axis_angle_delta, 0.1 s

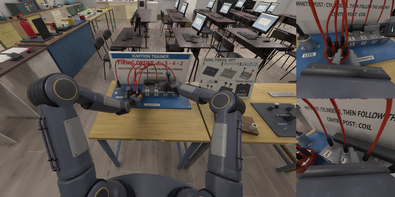R 773 -16 916, 72 51 -47, 57 -82 0, 26. L 624 134 912, 88 -18 -44, -21 -98 0, 26. Base. Head 5 45. Camera 57 7 1470, 70 6 -71, 8 -100 0

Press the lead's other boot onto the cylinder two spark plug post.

right position: -3.8 -2.2 2.6; rotation: -0.54 0.82 0.18 1.5
left position: -4.4 0.8 2.5; rotation: 0.06 1.00 -0.02 1.8
base: 0.0 0.0 0.0
